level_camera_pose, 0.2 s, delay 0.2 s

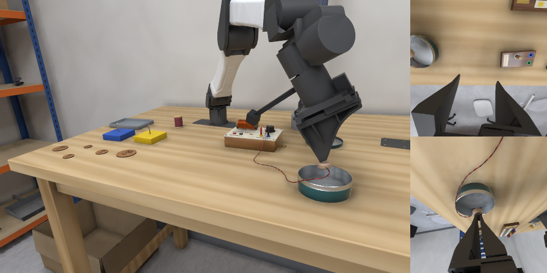R 196 190 435, 44 87 -22, 46 -1 89, 6. L 335 145 313, 0 100 1, 78 1 -63, 75. Camera 1077, -2 31 95, 100 7 0
R549548359544587478546499589006 L584536328500600501578501437075

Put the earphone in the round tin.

R550549358544587478546499589000
